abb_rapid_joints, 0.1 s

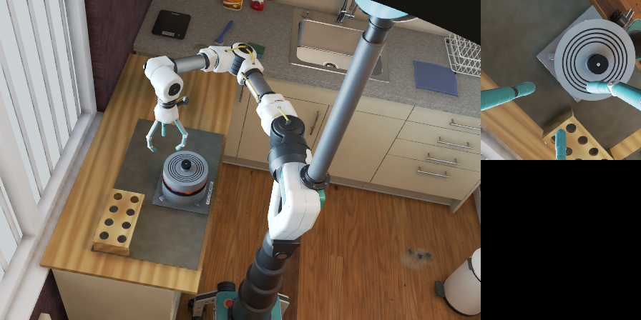R joints 83 75 -70 112 -87 102 118, 407 -333 252, 0 0 -100, -16 99 0, 79, tips 0 -46 200, 40 23 199, -40 23 200. Torso joints 484. Base. Camera 387 828 1610, -14 -62 -77, -99 5 14
MoveAbsJ [83.0,74.9,-70.5,112.4,-86.9,102.5,118.1], vmax, fine, tool0;
g_MoveTo 79.5;
Set_thumb [0.0,-46.1,199.6];
Set_index [40.2,22.7,199.4];
Set_middle [-39.9,23.2,199.6];
Set_torso [484.1];
Set_base [0.0,0.0,0.0];

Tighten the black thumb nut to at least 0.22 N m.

MoveAbsJ [83.2,74.3,-70.3,111.2,-87.3,102.9,117.5], vmax, fine, tool0;
g_MoveTo 80.0;
Set_thumb [0.0,-45.7,199.5];
Set_index [40.6,22.8,199.4];
Set_middle [-39.6,22.6,199.5];
Set_base [0.1,-0.1,0.0];
